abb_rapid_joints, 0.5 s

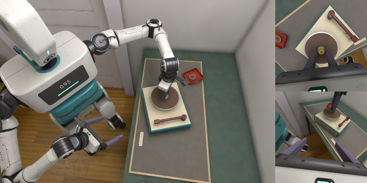R joints 45 33 -50 127 -101 76 -17, 328 35 167, -4 71 -71, 100 6 0, 128. L joints 51 76 -46 116 -95 99 52, 379 382 133, 0 0 -100, 29 -96 0, 36. Torso joints 367. Base. Camera 642 -14 963, -40 31 -86, 68 73 -6
T_ROB_R: MoveAbsJ [45.0,33.1,-49.6,127.4,-101.3,76.4,-16.9], vmax, fine, tool0;
T_ROB_R: g_MoveTo 127.8;
T_ROB_L: MoveAbsJ [51.1,76.1,-45.9,115.5,-95.1,99.2,52.3], vmax, fine, tool0;
T_ROB_L: g_MoveTo 36.0;
Set_torso [366.6];
Set_base [0.0,0.0,0.0];

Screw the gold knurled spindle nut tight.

T_ROB_L: MoveAbsJ [49.5,75.9,-44.1,115.8,-95.6,99.6,114.2], vmax, fine, tool0;
Set_base [-0.2,0.0,0.0];
